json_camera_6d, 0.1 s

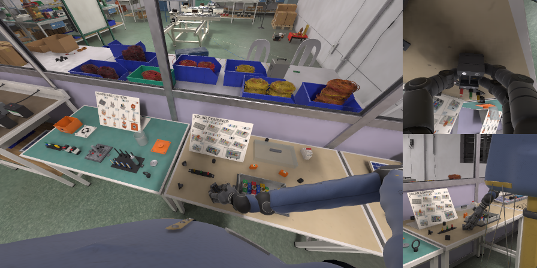R 99 353 845, -33 16 93, -82 44 -37, 36, tips 0 -29 176, 15 29 177, -15 29 178. Base. Camera 905, 0 -64 -77
{"arm": {"position": [0.099, 0.353, 0.845], "rotation": [0.464, 0.886, 0.011, -0.822, 0.435, -0.367], "gripper": 0.036, "thumb": [0.000, -0.029, 0.176], "index": [0.015, 0.029, 0.177], "middle": [-0.015, 0.029, 0.178]}, "base": [0.000, 0.000, 0.000]}

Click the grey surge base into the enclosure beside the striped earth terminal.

{"arm": {"position": [0.099, 0.354, 0.845], "rotation": [0.467, 0.884, 0.012, -0.821, 0.438, -0.366], "gripper": 0.021, "thumb": [0.000, -0.003, 0.166], "index": [0.015, 0.008, 0.171], "middle": [-0.015, 0.009, 0.172]}, "base": [0.000, 0.000, 0.000]}
